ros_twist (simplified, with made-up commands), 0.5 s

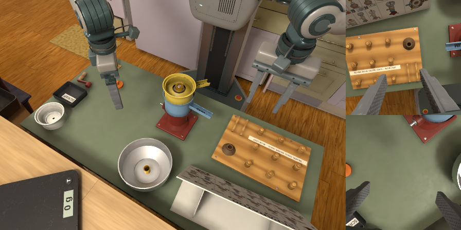R 641 -118 180, -1 0 -100, 73 68 0, 126. L 511 310 246, 0 0 -100, 1 -100 0, 63. Base. Camera 970 275 716, -51 -28 -82, -50 87 2

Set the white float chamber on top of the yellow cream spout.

right_twist: {linear: {x: 0.101, y: -0.187, z: -0.095}, angular: {x: 0.00, y: 0.00, z: 0.05}}
right_gripper: {position: 0.126}
left_twist: {linear: {x: 0.000, y: 0.000, z: 0.000}, angular: {x: 0.00, y: 0.00, z: 0.00}}
left_gripper: {position: 0.063}
cmd_vel: {linear: {x: 0.000, y: 0.000}, angular: {z: 0.000}}
